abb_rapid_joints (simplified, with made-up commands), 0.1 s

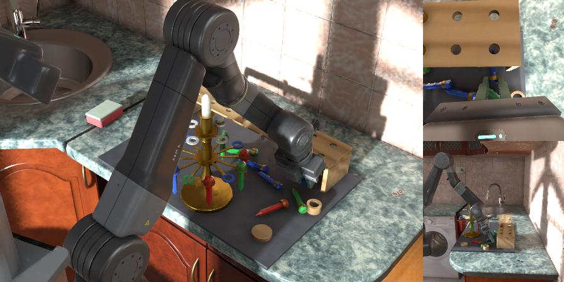R joints 20 43 93 7 19 -11, 570 -249 48, 41 -11 -90, -26 -97 0, 20. Torso joints 496. Base. Camera -538 -454 996, 74 30 -60, 38 -92 0
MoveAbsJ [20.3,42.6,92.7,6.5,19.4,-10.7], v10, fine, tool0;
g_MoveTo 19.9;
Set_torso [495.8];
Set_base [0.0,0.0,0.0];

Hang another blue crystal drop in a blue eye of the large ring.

MoveAbsJ [18.3,38.6,90.8,-1.7,35.0,6.8], v400, fine, tool0;
g_MoveTo 0.0;
